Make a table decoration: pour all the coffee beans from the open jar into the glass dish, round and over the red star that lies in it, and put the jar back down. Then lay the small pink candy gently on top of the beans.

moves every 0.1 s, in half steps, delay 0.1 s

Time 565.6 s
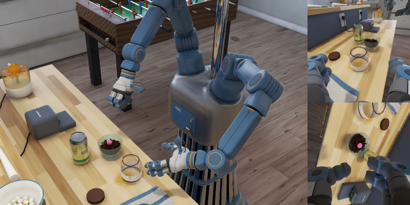C533 R467697544473587458453450427025t500475608i515523609m485523610e522609619 L506712483413526541542500591110t500567616i515435617m485434617e598656508

hold
hold
hold
hold
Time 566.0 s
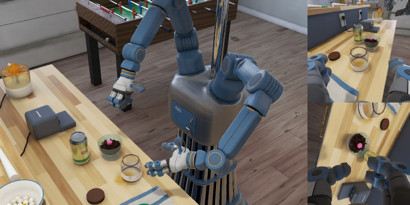C533 R467697544473587458453450427025t500475608i515523609m485523610e522609619 L506712483413526541542500591110t500567616i515435617m485434617e598656508

hold
hold
hold
hold
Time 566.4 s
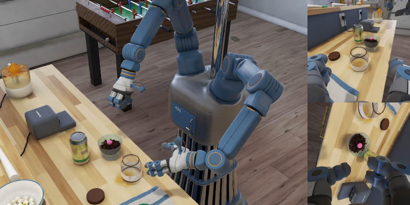C533 R467697544473587458453450427025t500475608i515523609m485523610e522609619 L506712483413526541542500591110t500567616i515435617m485434617e598656508

done
